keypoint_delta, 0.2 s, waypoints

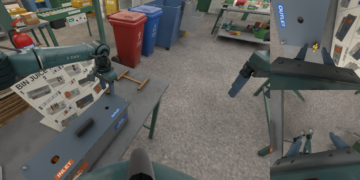R 340 258 256, 1 100 0, 100 -1 -4, 96. L -136 430 453, 0 100 0, -80 0 60, 48. Base. Camera 576, 0 69 72, 100 0 0

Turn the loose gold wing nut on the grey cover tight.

L500489499500499500500499500 B500500500
